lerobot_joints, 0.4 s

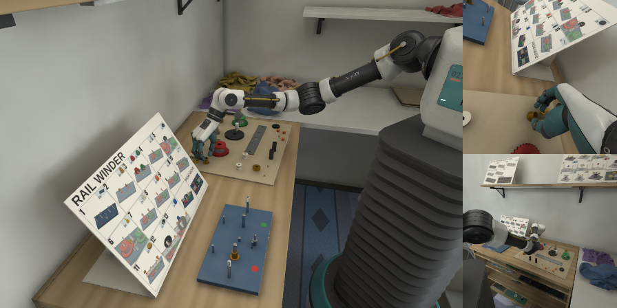R joints 29 45 65 57 -66 -31, 523 -552 44, 0 0 -100, 98 18 0, 21, tips 15 30 124, 24 66 125, 7 67 125, -10 40 66, -21 39 59. Torso joints 345. Base. Camera 936 280 642, -45 -71 -54, -85 53 0
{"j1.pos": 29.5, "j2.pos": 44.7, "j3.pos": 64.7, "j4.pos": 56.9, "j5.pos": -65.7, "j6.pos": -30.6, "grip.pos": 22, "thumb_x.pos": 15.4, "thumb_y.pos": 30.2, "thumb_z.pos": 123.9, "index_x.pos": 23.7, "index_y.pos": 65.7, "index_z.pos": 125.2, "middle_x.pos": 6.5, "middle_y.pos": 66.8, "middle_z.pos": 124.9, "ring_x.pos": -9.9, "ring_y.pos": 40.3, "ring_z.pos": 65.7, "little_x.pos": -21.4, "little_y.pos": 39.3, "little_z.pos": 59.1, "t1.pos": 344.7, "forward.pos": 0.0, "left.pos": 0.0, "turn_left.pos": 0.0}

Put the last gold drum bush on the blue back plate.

{"j1.pos": 29.7, "j2.pos": 43.5, "j3.pos": 62.5, "j4.pos": 56.5, "j5.pos": -64.2, "j6.pos": -32.4, "grip.pos": 21, "thumb_x.pos": 15.5, "thumb_y.pos": 29.4, "thumb_z.pos": 124.6, "index_x.pos": 23.5, "index_y.pos": 65.0, "index_z.pos": 126.0, "middle_x.pos": 6.5, "middle_y.pos": 65.1, "middle_z.pos": 125.7, "ring_x.pos": -9.9, "ring_y.pos": 40.0, "ring_z.pos": 66.4, "little_x.pos": -21.0, "little_y.pos": 39.3, "little_z.pos": 59.8, "t1.pos": 344.7, "forward.pos": 0.1, "left.pos": 0.2, "turn_left.pos": 0.0}
